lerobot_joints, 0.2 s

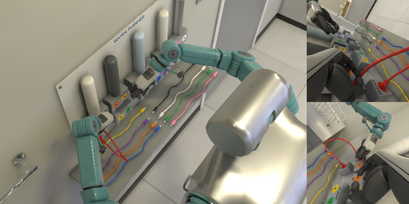R joints 55 41 -48 97 87 -61 -48, 497 -121 1180, 28 17 -94, 10 97 21, 7, tips 18 31 106, 18 63 108, 6 43 74. L joints 53 21 -45 85 64 -72 -52, 531 65 1132, 33 2 -94, -4 100 0, 0, tips 19 -36 106, 20 -50 108, 7 -46 62. Torso joints 504. Base. Camera -47 496 2273, 35 -46 -81, -79 -61 0
{"right_j1.pos": 54.8, "right_j2.pos": 40.6, "right_j3.pos": -48.5, "right_j4.pos": 96.8, "right_j5.pos": 87.3, "right_j6.pos": -61.5, "right_j7.pos": -48.2, "right_grip.pos": 8, "right_thumb_x.pos": 17.7, "right_thumb_y.pos": 30.8, "right_thumb_z.pos": 106.1, "right_index_x.pos": 17.7, "right_index_y.pos": 63.3, "right_index_z.pos": 107.6, "right_middle_x.pos": 6.5, "right_middle_y.pos": 43.1, "right_middle_z.pos": 73.7, "left_j1.pos": 53.1, "left_j2.pos": 20.9, "left_j3.pos": -45.2, "left_j4.pos": 84.7, "left_j5.pos": 64.5, "left_j6.pos": -72.0, "left_j7.pos": -52.1, "left_grip.pos": 0, "left_thumb_x.pos": 18.7, "left_thumb_y.pos": -35.9, "left_thumb_z.pos": 105.5, "left_index_x.pos": 19.8, "left_index_y.pos": -50.1, "left_index_z.pos": 107.5, "left_middle_x.pos": 6.6, "left_middle_y.pos": -45.6, "left_middle_z.pos": 62.0, "t1.pos": 503.6, "forward.pos": 0.0, "left.pos": 0.0, "turn_left.pos": 0.0}

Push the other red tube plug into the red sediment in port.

{"right_j1.pos": 55.0, "right_j2.pos": 40.1, "right_j3.pos": -48.6, "right_j4.pos": 95.7, "right_j5.pos": 87.5, "right_j6.pos": -61.6, "right_j7.pos": -48.8, "right_grip.pos": 8, "right_thumb_x.pos": 17.3, "right_thumb_y.pos": 30.2, "right_thumb_z.pos": 106.9, "right_index_x.pos": 18.3, "right_index_y.pos": 63.3, "right_index_z.pos": 107.3, "right_middle_x.pos": 6.4, "right_middle_y.pos": 43.2, "right_middle_z.pos": 73.9, "left_j1.pos": 53.6, "left_j2.pos": 20.7, "left_j3.pos": -44.9, "left_j4.pos": 83.7, "left_j5.pos": 64.2, "left_j6.pos": -71.5, "left_j7.pos": -52.6, "left_grip.pos": 0, "left_thumb_x.pos": 19.3, "left_thumb_y.pos": -50.2, "left_thumb_z.pos": 98.2, "left_index_x.pos": 22.2, "left_index_y.pos": -36.3, "left_index_z.pos": 97.3, "left_middle_x.pos": 6.6, "left_middle_y.pos": -45.7, "left_middle_z.pos": 62.0, "t1.pos": 503.7, "forward.pos": 0.2, "left.pos": 0.0, "turn_left.pos": 0.0}
